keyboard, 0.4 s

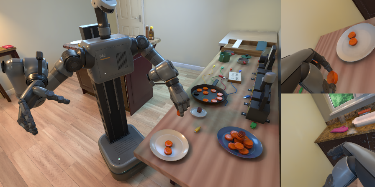R -299 284 359, 79 46 -40, -49 9 -87, 96, tips 17 -13 122, 29 106 123, 6 107 125, -18 107 121. L 165 487 577, 24 97 4, -32 4 95, 16, tips 16 -24 123, 25 -69 125, 6 -44 68, -13 -41 61. Camera 576, -4 54 84, 100 7 0

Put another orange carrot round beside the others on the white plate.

L> a56 f3 s74 e5 x15 thumb 0 -2 0 index -1 2 -1 middle 0 0 -1 ring 0 -1 -2
